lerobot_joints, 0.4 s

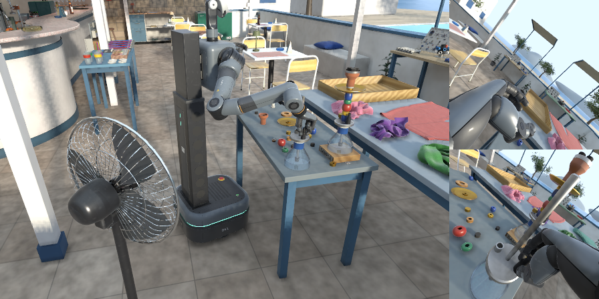R joints -42 33 62 114 86 -83 -35, 208 -618 894, 5 10 -99, 100 2 5, 10, tips 16 33 123, 25 60 124, 6 60 125, -14 43 56. L joints -10 30 43 132 87 -65 56, 477 376 1111, 42 -89 -18, -90 -43 0, 36, tips 17 -20 124, 26 -73 125, 6 -73 124, -13 -40 67. Torso joints 620. Base. Camera -741 -1641 1492, 41 79 -45, 88 -47 -1
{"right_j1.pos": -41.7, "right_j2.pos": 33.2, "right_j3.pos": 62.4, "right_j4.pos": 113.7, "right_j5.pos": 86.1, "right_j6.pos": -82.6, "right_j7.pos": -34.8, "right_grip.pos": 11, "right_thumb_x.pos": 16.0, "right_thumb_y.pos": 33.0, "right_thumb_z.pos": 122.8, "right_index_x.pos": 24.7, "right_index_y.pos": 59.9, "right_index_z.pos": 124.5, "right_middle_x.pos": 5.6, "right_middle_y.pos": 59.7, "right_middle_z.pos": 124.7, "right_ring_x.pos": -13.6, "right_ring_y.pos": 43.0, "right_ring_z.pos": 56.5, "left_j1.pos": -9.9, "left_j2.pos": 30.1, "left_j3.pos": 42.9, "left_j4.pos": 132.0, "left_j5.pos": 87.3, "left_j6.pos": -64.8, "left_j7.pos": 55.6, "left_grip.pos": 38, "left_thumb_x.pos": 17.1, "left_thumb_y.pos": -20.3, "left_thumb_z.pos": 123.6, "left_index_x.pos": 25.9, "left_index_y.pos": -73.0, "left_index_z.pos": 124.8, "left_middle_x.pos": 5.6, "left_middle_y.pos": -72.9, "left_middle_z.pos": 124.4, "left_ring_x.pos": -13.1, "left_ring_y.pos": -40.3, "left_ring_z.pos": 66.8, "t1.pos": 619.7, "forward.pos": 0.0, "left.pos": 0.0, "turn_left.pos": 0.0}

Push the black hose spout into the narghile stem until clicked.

{"right_j1.pos": -41.7, "right_j2.pos": 33.1, "right_j3.pos": 62.1, "right_j4.pos": 113.6, "right_j5.pos": 86.0, "right_j6.pos": -82.5, "right_j7.pos": -34.9, "right_grip.pos": 15, "right_thumb_x.pos": 16.4, "right_thumb_y.pos": 30.6, "right_thumb_z.pos": 123.2, "right_index_x.pos": 24.7, "right_index_y.pos": 62.7, "right_index_z.pos": 125.0, "right_middle_x.pos": 5.6, "right_middle_y.pos": 62.2, "right_middle_z.pos": 124.8, "right_ring_x.pos": -13.6, "right_ring_y.pos": 43.0, "right_ring_z.pos": 56.6, "left_j1.pos": -9.9, "left_j2.pos": 30.1, "left_j3.pos": 42.9, "left_j4.pos": 132.0, "left_j5.pos": 87.3, "left_j6.pos": -64.8, "left_j7.pos": 55.6, "left_grip.pos": 38, "left_thumb_x.pos": 16.9, "left_thumb_y.pos": -19.9, "left_thumb_z.pos": 123.6, "left_index_x.pos": 25.9, "left_index_y.pos": -72.5, "left_index_z.pos": 124.7, "left_middle_x.pos": 5.6, "left_middle_y.pos": -73.0, "left_middle_z.pos": 124.4, "left_ring_x.pos": -13.2, "left_ring_y.pos": -40.3, "left_ring_z.pos": 66.5, "t1.pos": 619.4, "forward.pos": 0.0, "left.pos": 0.0, "turn_left.pos": 0.0}
